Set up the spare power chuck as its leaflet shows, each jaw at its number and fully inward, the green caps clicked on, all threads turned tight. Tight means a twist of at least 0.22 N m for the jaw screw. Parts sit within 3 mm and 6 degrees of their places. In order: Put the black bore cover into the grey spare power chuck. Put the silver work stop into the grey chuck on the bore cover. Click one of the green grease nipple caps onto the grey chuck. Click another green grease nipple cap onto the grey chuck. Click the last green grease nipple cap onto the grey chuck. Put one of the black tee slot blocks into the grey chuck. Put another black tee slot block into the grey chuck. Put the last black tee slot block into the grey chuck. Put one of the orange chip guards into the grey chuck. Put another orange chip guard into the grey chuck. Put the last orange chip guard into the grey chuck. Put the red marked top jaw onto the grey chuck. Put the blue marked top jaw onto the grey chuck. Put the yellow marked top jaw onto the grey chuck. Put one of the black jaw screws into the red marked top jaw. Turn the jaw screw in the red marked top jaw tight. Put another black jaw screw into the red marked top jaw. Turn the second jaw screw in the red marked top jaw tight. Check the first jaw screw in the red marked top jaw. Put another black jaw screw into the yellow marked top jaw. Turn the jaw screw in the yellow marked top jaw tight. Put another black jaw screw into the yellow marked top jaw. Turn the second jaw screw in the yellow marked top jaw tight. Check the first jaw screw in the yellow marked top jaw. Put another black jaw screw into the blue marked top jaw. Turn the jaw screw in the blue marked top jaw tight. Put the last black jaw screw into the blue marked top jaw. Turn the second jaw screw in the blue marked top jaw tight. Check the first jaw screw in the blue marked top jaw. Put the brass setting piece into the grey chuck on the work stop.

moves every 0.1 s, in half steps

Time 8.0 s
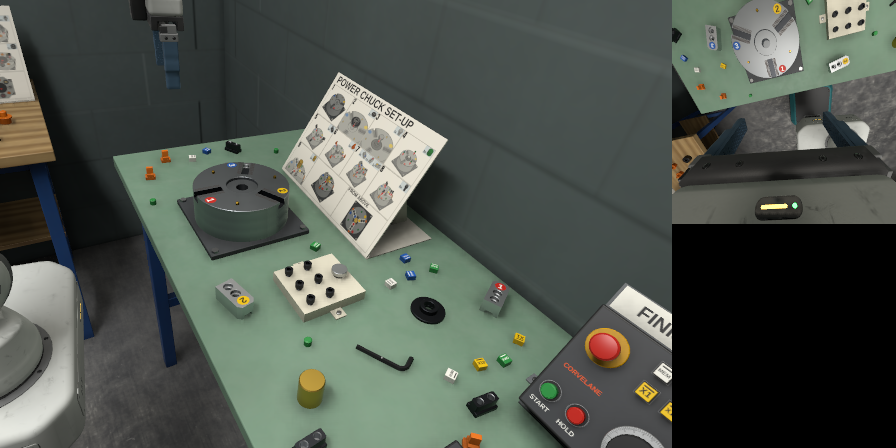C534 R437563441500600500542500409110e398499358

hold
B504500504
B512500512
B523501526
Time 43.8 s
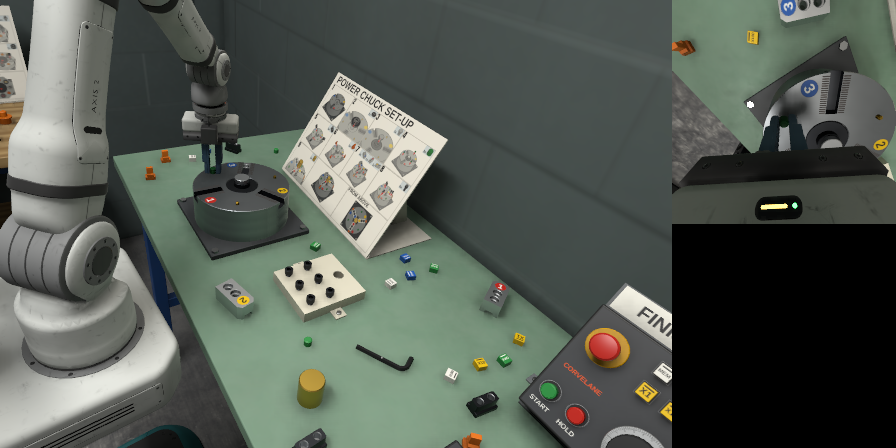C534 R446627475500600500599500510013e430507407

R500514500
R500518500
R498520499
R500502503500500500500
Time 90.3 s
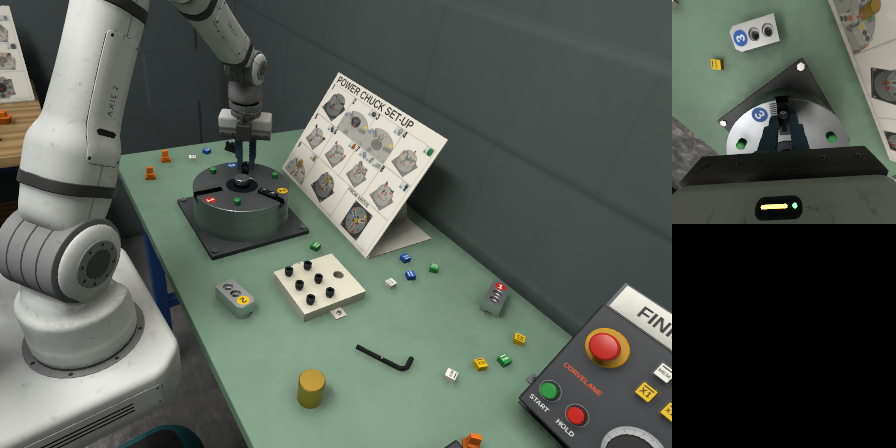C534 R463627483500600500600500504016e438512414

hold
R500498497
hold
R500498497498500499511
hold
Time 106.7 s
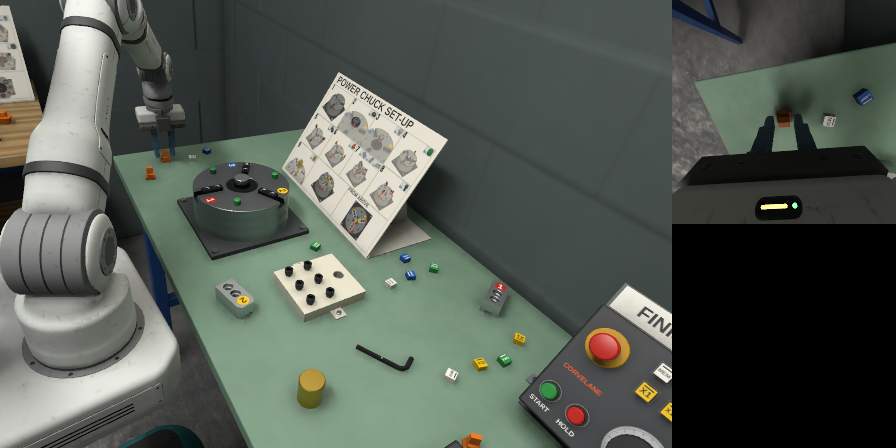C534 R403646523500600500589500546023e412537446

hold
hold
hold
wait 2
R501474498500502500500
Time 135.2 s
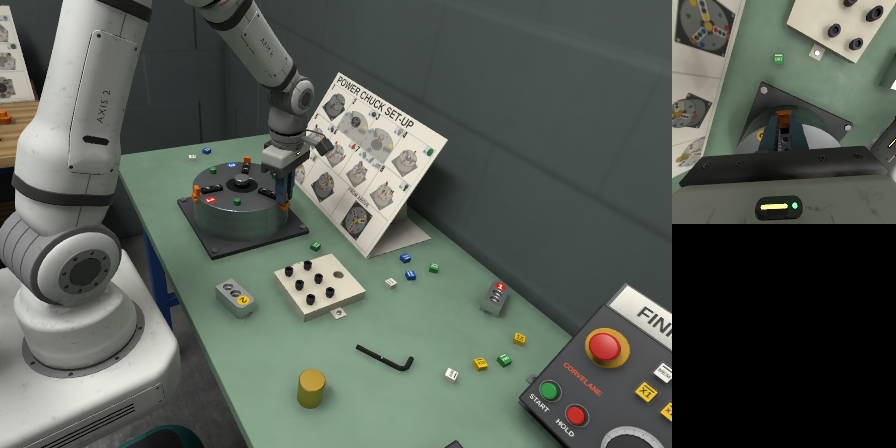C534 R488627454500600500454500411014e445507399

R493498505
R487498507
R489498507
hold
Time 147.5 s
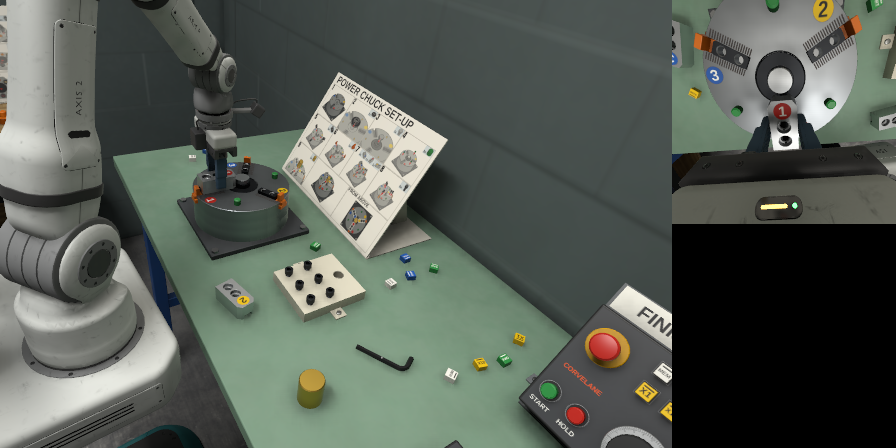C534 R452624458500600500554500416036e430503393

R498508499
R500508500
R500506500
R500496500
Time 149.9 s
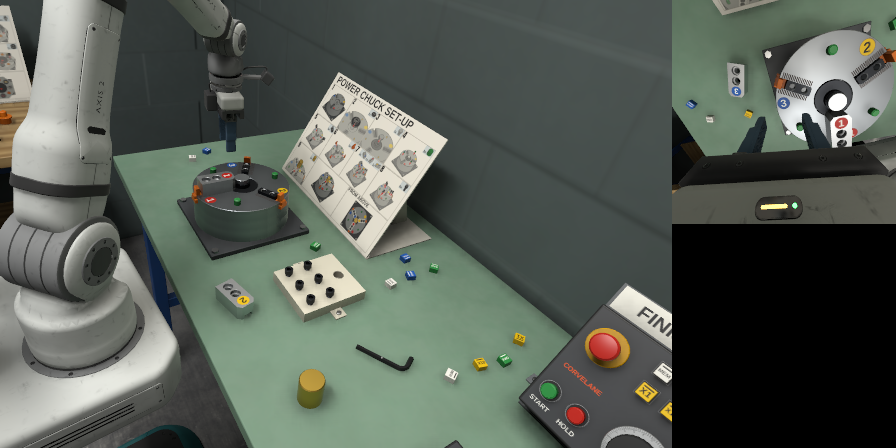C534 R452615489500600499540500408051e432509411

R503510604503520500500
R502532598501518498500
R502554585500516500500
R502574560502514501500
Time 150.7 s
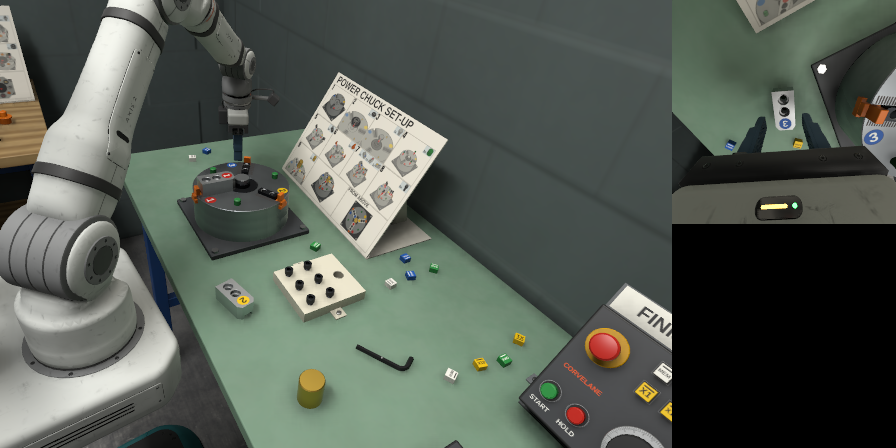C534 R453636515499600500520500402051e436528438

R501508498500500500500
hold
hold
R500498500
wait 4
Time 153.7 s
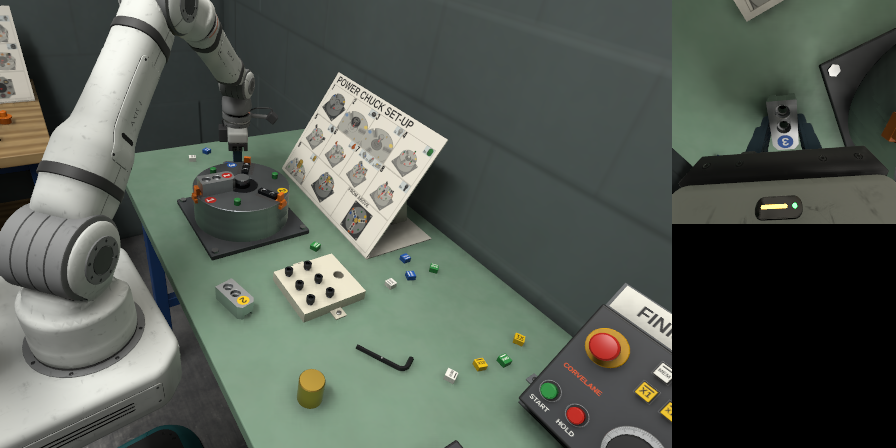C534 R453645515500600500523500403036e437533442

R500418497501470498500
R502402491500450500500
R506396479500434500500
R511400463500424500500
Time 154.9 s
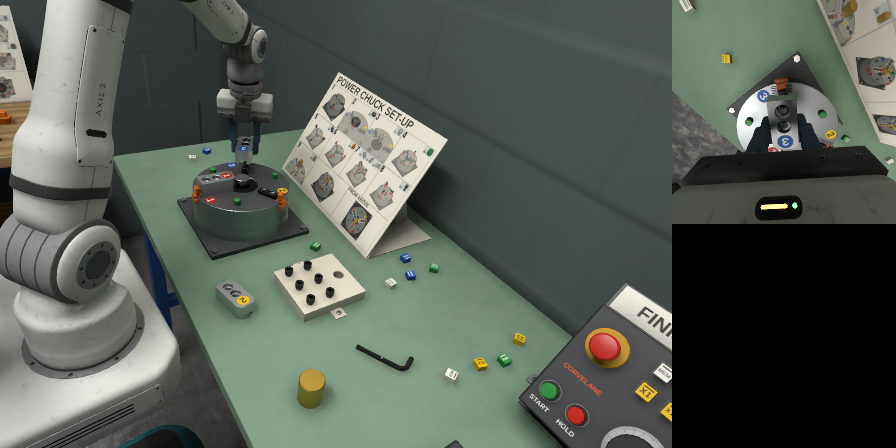C534 R463616480500600501600500503036e435508406

R501522498498494499500
hold
R498496499
hold
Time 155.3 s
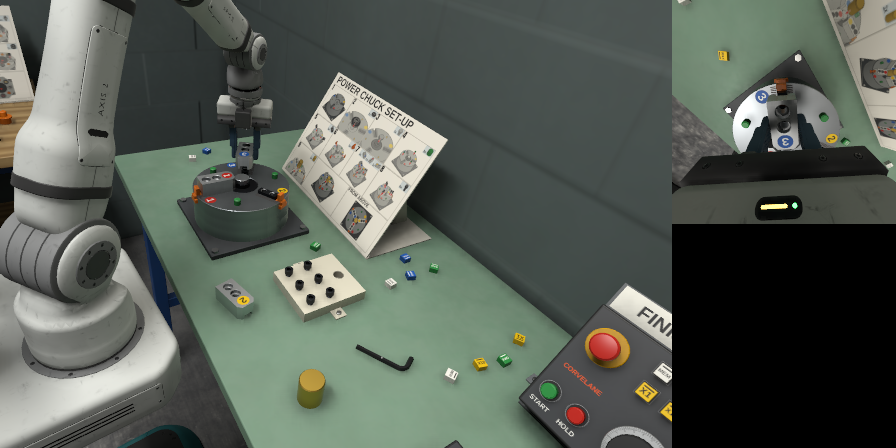C534 R463618480500600500600500504036e436508408

hold
hold
hold
hold
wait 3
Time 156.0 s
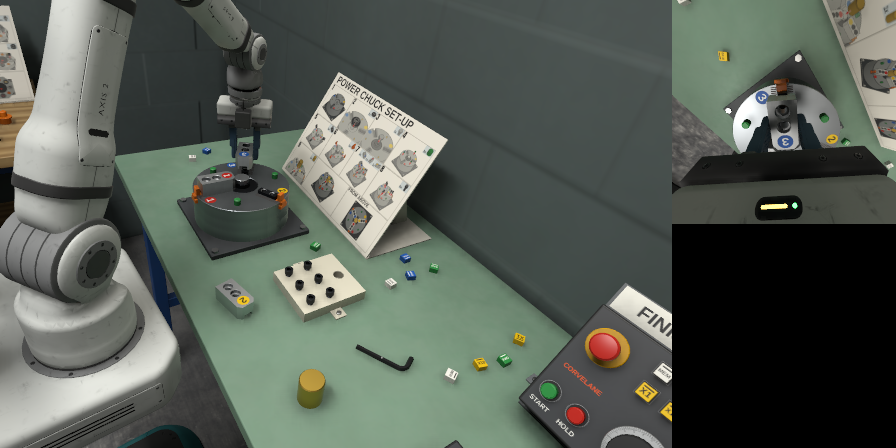C534 R463618480500600500600500504036e436508408

R498512499
R500526497
R501520498
R500504500
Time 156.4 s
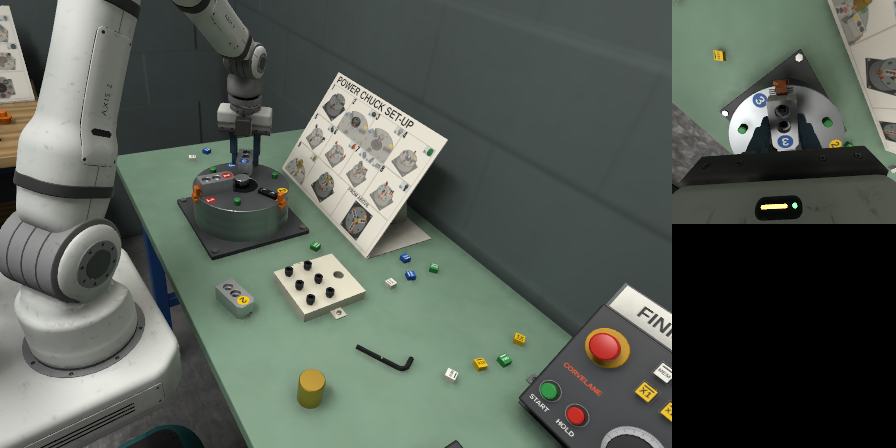C534 R463622480500600500600500504036e436509410

hold
hold
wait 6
R501498498
R501502498
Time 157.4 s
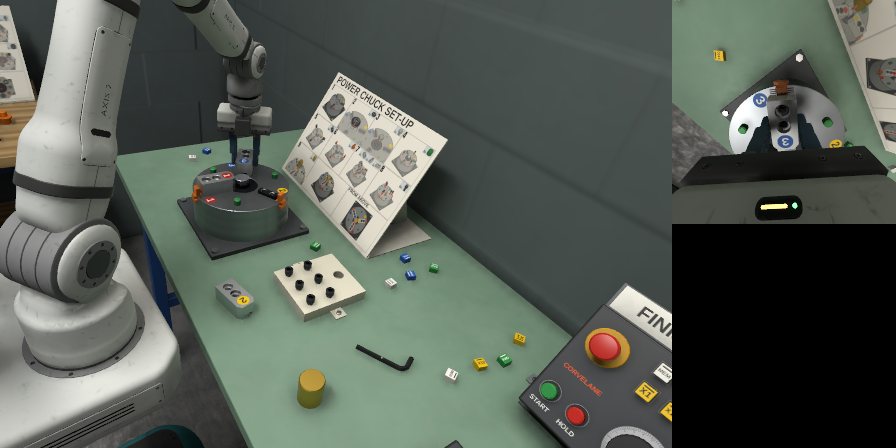C534 R463622480500600500600500504036e437509410

R498504499
R498506499
R500508500
R502508501
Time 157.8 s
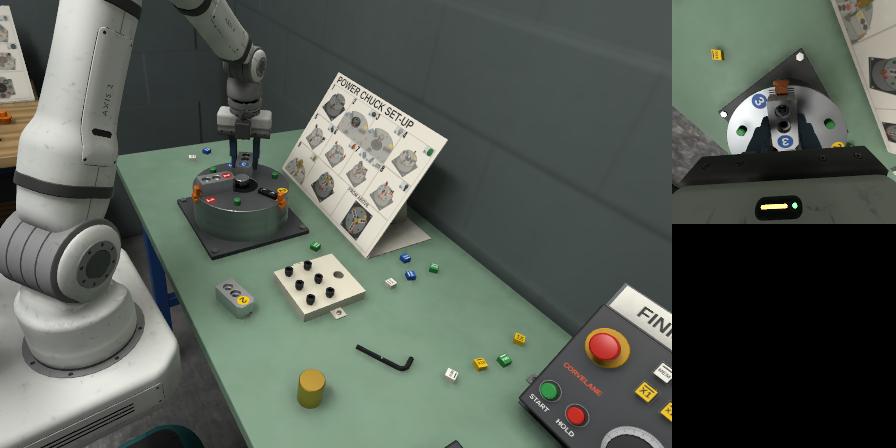C534 R463625480500600500600500504036e437510411

R500506500
R500496500
hold
hold
hold
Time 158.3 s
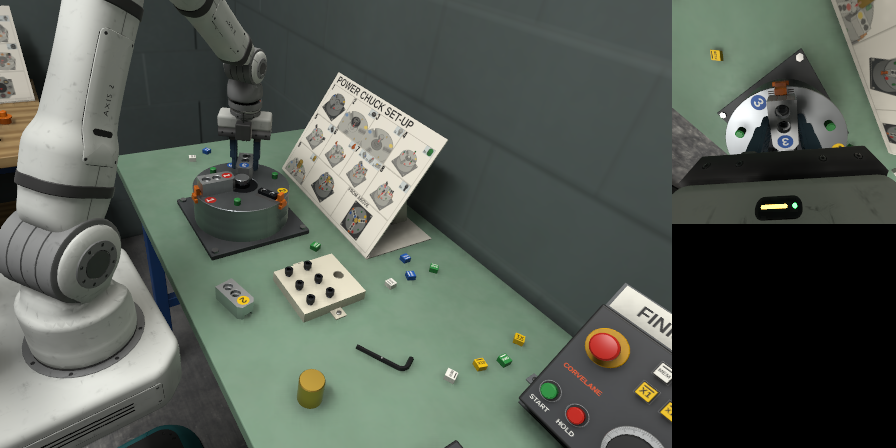C534 R463625480500600500600500504036e437510411

hold
hold
R498500499500500500511
hold
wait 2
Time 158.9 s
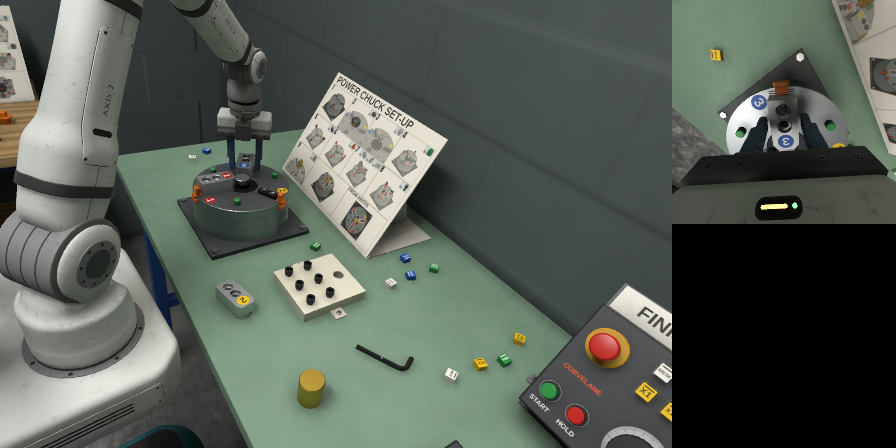C534 R463625480500600500600500504047e437510411

hold
hold
R500480500
R500458500
R500442500
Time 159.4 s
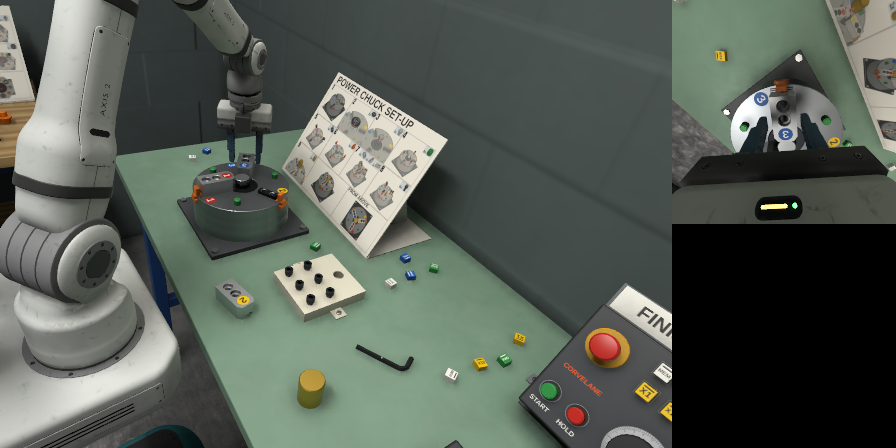C534 R463619480500600500600500504047e436509409

R500438500
R500446500
R498460499
R500480500
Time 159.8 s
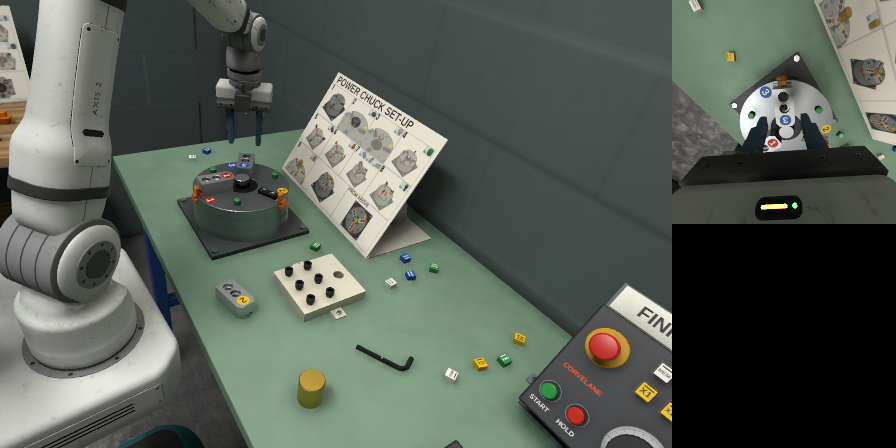C534 R463609480500600500600500504047e434506404

hold
hold
hold
B499500500
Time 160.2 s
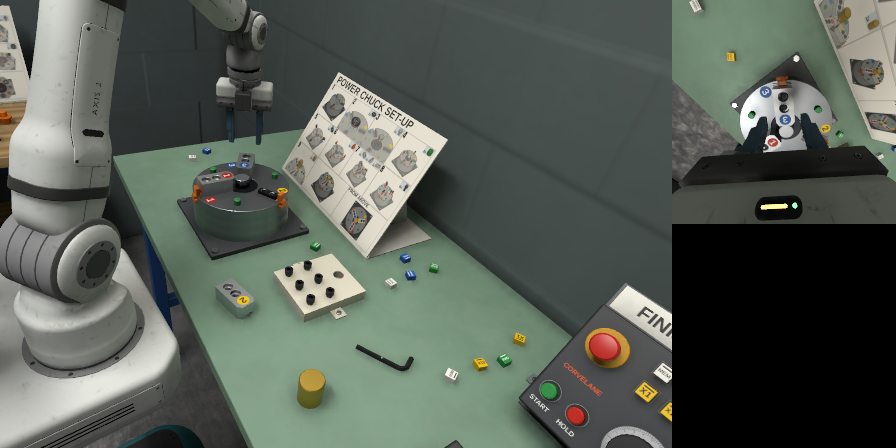C534 R463609480500600500600500504047e434506404

B493500500
B481500500
B468500500
R495496496 B460500500
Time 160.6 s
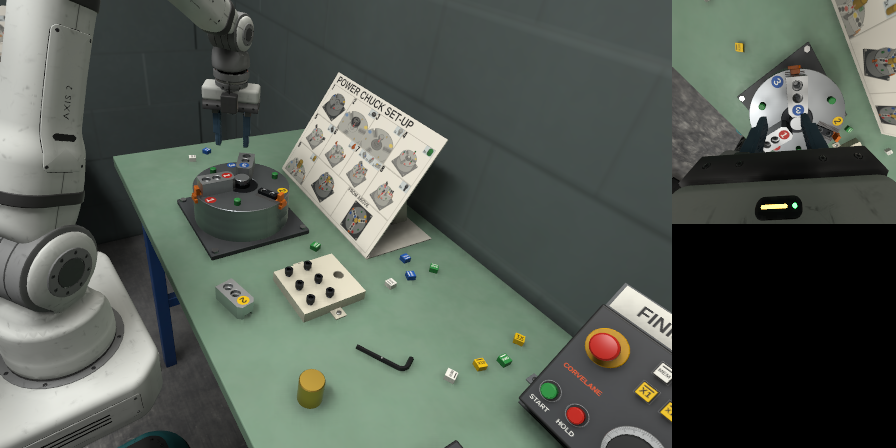C534 R455609474500600500600500504047e428506399

B456500500
B457500500
B463500500
B473500500
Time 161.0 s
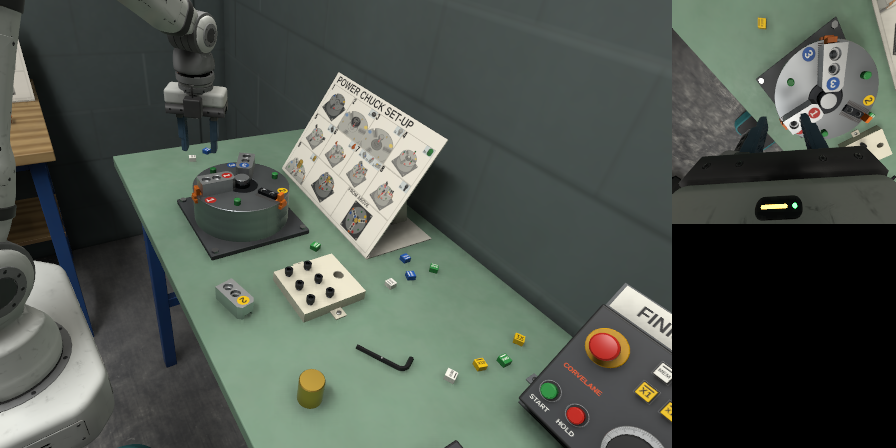C534 R441608463500600500600500504047e414506388

B486500500
hold
hold
hold
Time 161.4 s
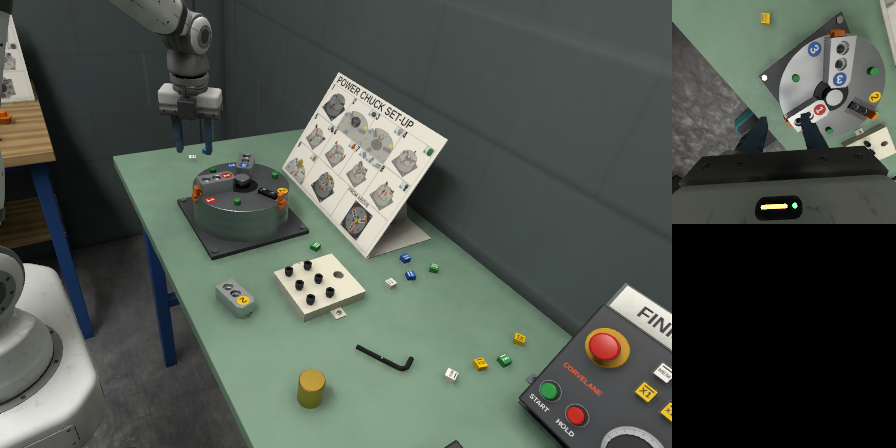C534 R440609462500600500600500504047e411506386

hold
hold
R512506479500496500504
R523512454500490500500
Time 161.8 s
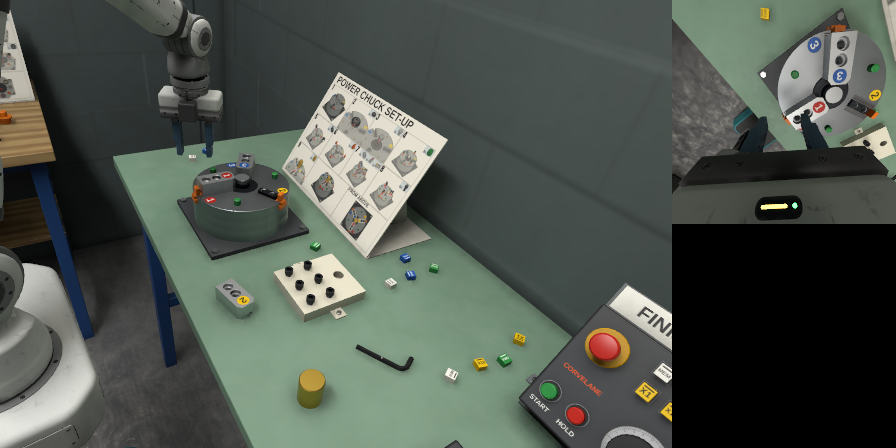C534 R442610459500600500600500507050e411506385

R536518429500484500500
R544524415500478500500
R547526407500472500500
R547526405498466499500
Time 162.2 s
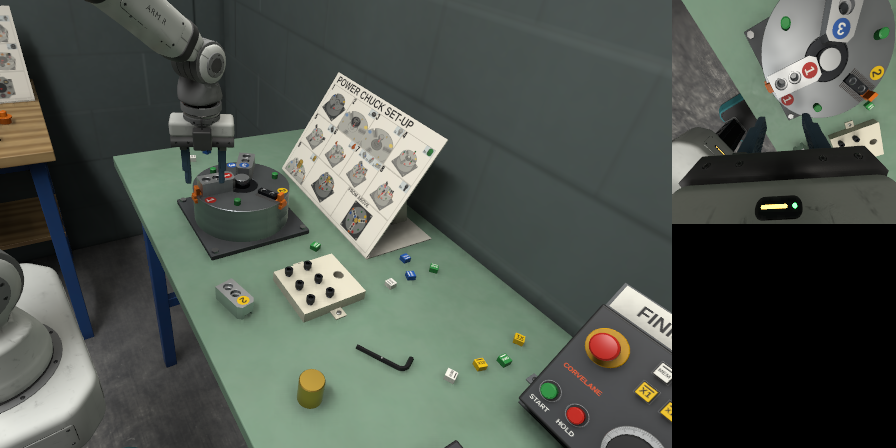C534 R451615441500600500597500525051e412503376

R547526405498464499500
R548526406498464499500
R550526404498462499500
R548526403498462499500
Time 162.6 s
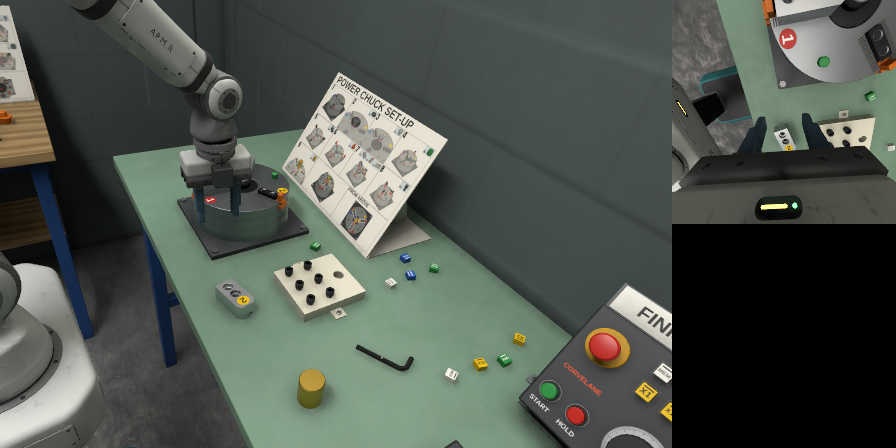C534 R461621420500600500586500551051e413502368

R548528403500466500500
R548530406500468500500
R543542419498472499500
R531554438498478499500
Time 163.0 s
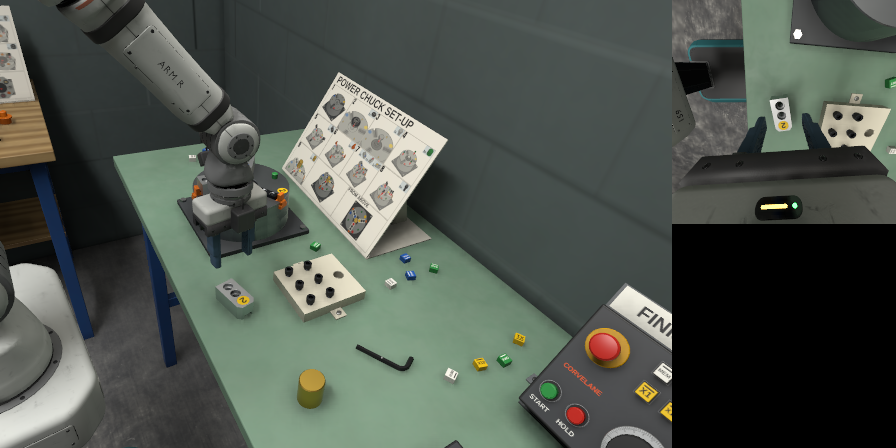C534 R470629401499600501573500569051e417502365

R517556465498486499500
R507546488498492499500
R501526498
hold
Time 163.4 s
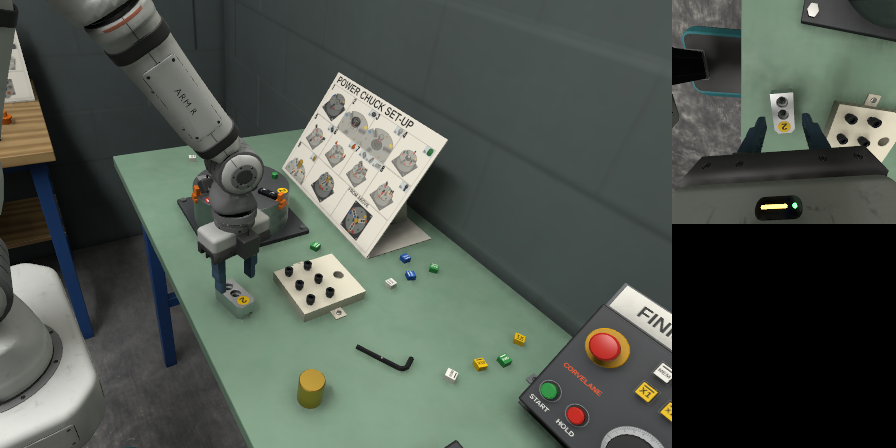C534 R472637398500600500569500573051e425504368

hold
hold
hold
hold
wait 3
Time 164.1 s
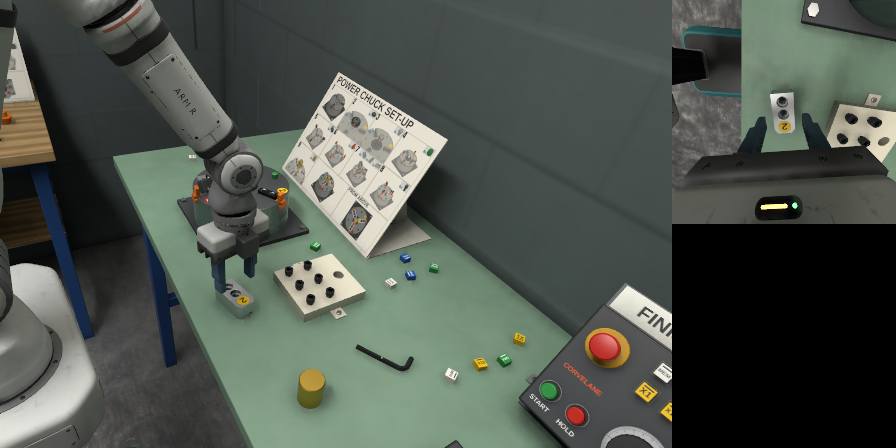C534 R472637398500600500569500572051e424504368

R502518497500502500500
R504534495
R502538497
R500534500
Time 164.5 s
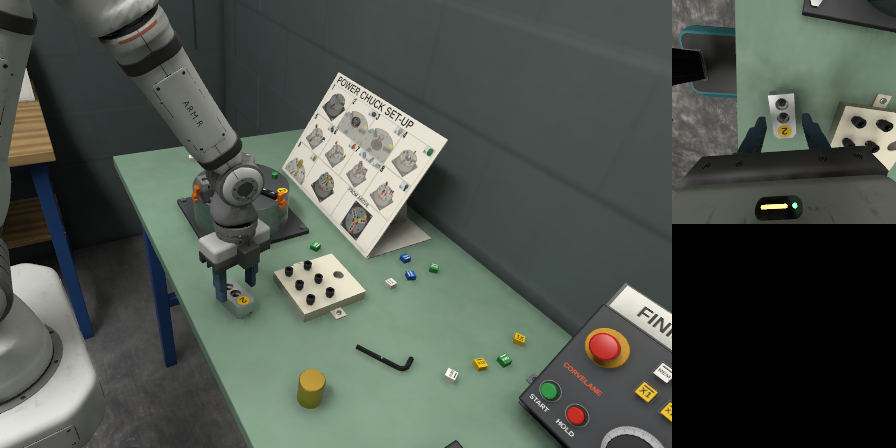C534 R472642398500600500570500572051e429506370

R500530500
R500526500
R500516500
hold
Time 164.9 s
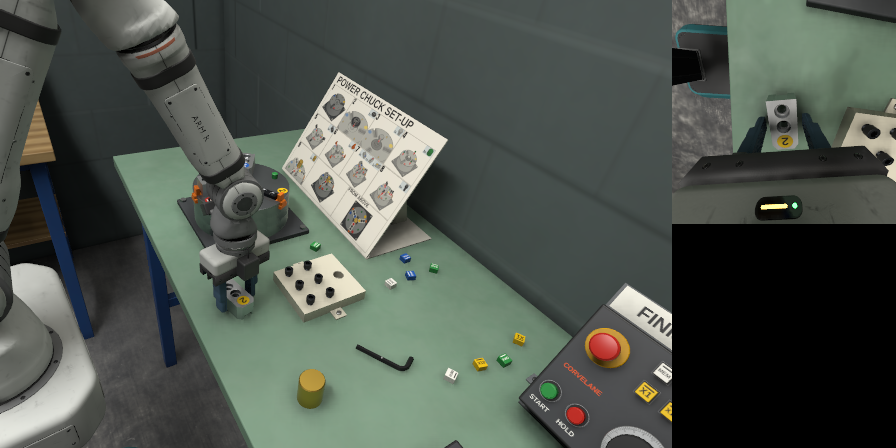C534 R472648398500600500570500572051e434508373

hold
hold
R500498500500500500460
R500500500500500500460
R500500500500500500460
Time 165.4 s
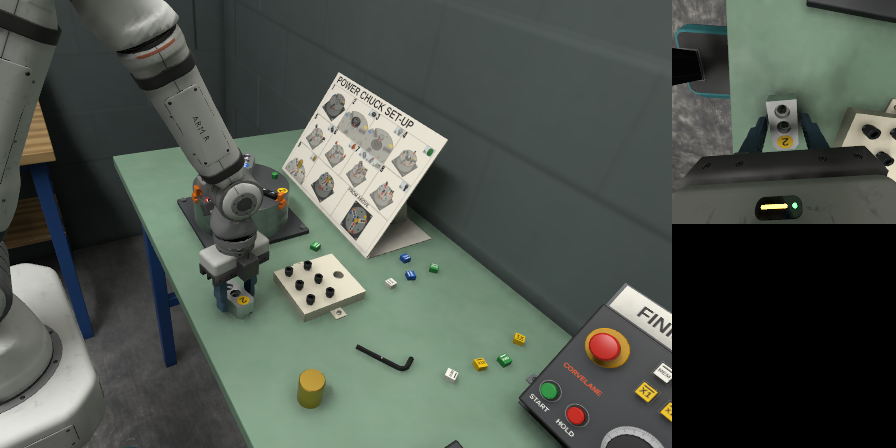C534 R472648398500600500570500572044e434508373

R500500500500500500460
R500498500500500500461
hold
hold
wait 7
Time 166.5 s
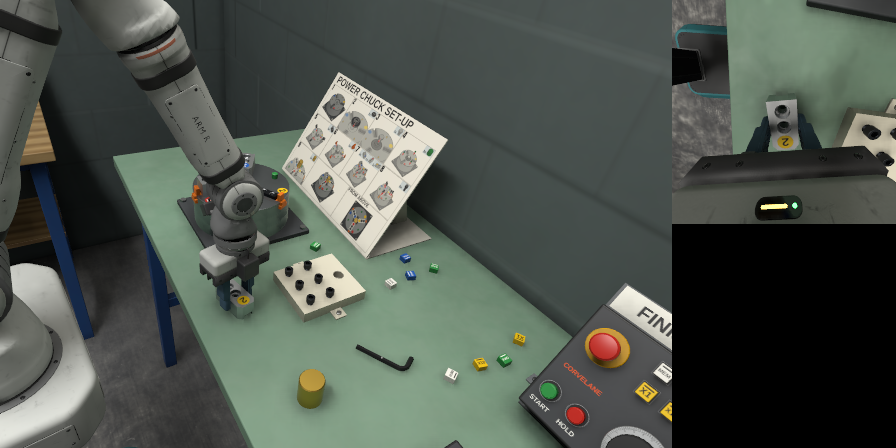C534 R472648398500600500570500572036e434508373

R500468500501512498500
R499438504501526498500
R499412517500554500500
R503398535500580500500
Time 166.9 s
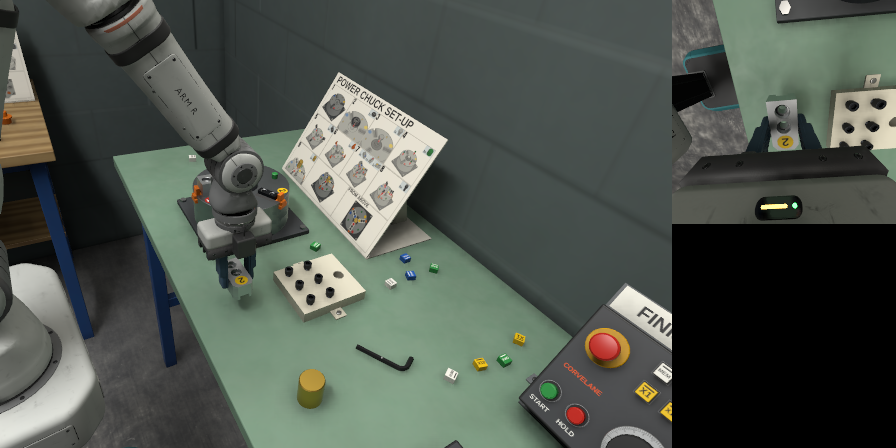C534 R472634400500600500588500548036e425504368

R504408556500598500500
R503428568500604500500
R505450578502606501500
R506464583502606501500
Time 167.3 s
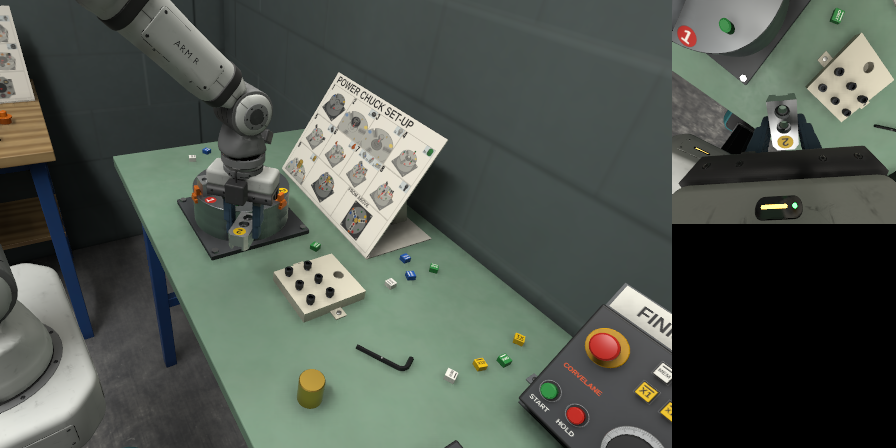C534 R473620416500600500596500472036e418503368

R506472583502606501500
R506474583500606500500
R506474583500606500500
R505472585503606500500
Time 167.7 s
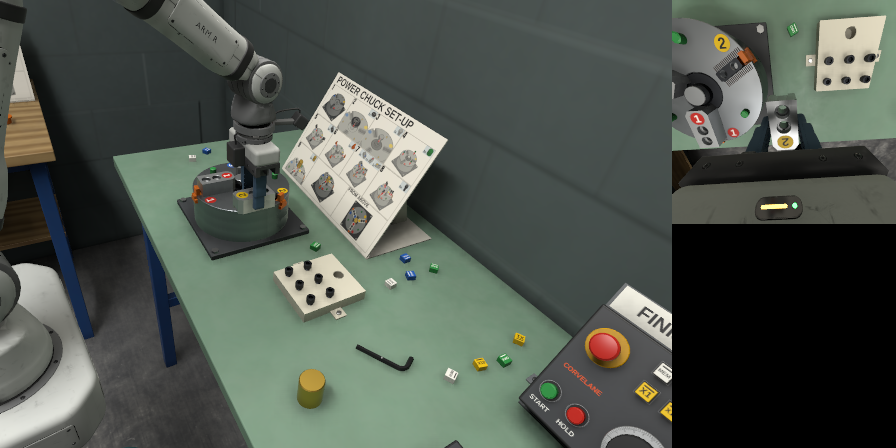C534 R475615434500600499547499412036e422505376

R505472591503608500500
R504474595502606501500
R506488596500598500500
R507504589501586498500
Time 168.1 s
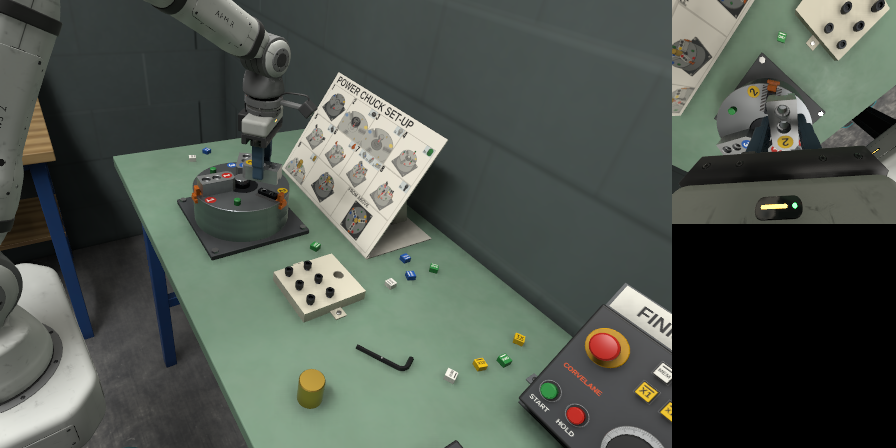C534 R476612455500600499474499403036e426510387

R502526555503558500500
R500538520503532500500
R500526500
R500506497500504500500
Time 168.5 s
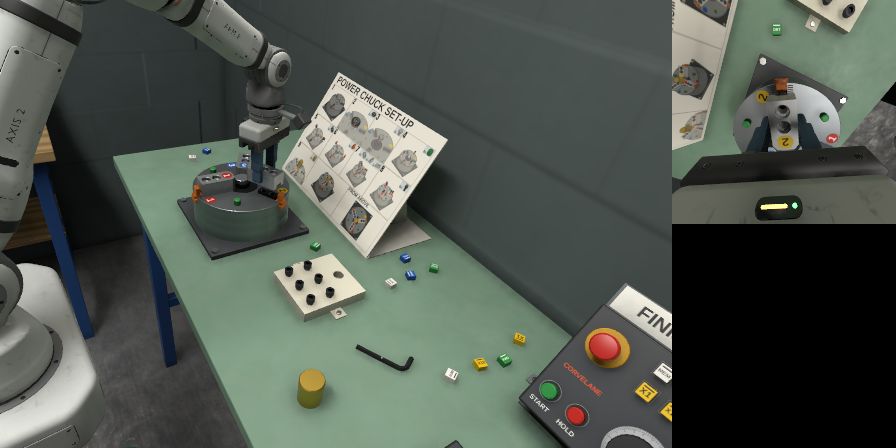C534 R476618460500600500454500411036e429514394

hold
hold
hold
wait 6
R500514500500498500500
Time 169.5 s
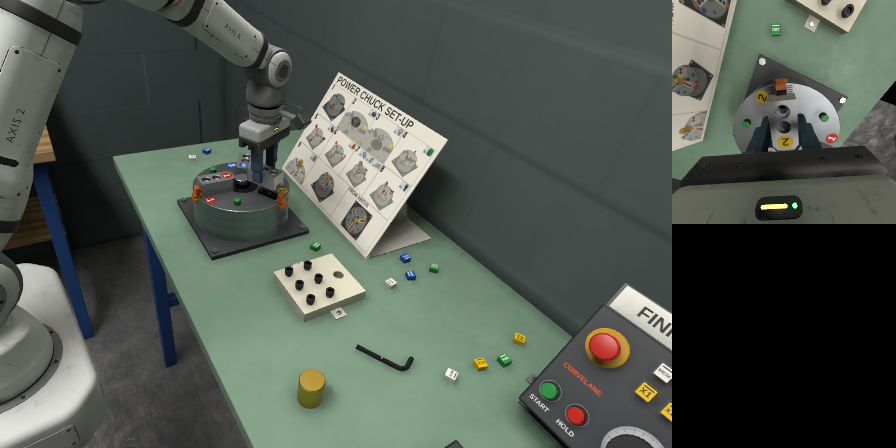C534 R476618459500600500453500412036e429514394

R502528501
R502522501
hold
hold
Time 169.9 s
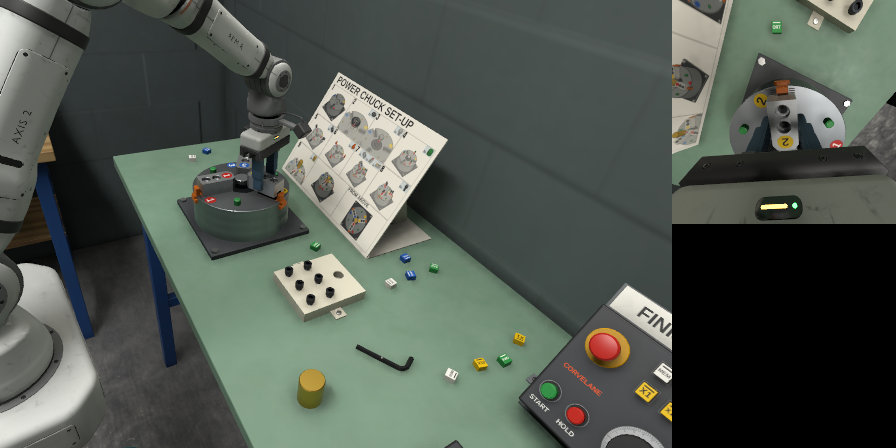C534 R477622460500600500454500411036e430516395

hold
hold
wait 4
R498496499
R498498499
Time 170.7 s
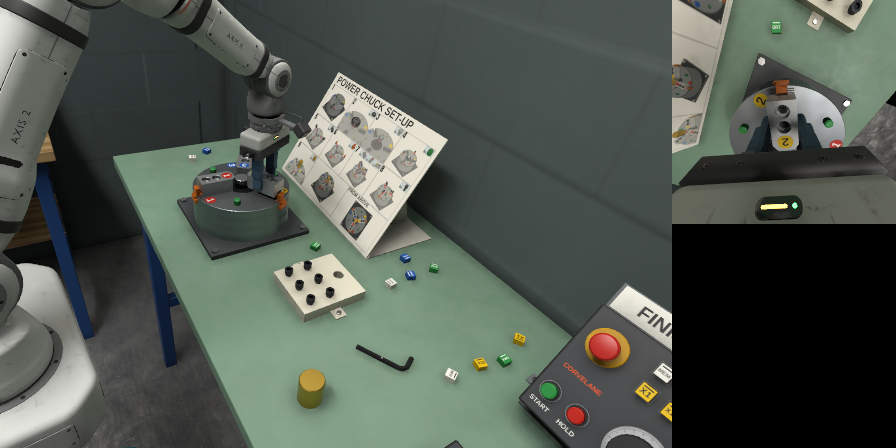C534 R476622460500600500454500411036e430515395

R498500499
R498504499
R498508499
R500508500
